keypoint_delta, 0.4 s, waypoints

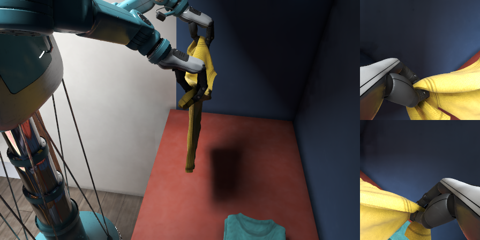R 43 428 634, 20 98 -3, 97 -21 -14, 0, tips 17 39 124, 21 53 126, 3 46 125. L 87 428 920, 21 98 -3, -97 21 15, 0, tips 19 -44 123, 22 -55 127, 5 -42 123. Base. Camera 886, 1 63 78, 100 -1 0

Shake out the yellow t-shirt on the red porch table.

R501501500501500500501500500t504538480i497471484m503489493 L501501500500499500500499500t502467481i495533483m500507496 B500500500
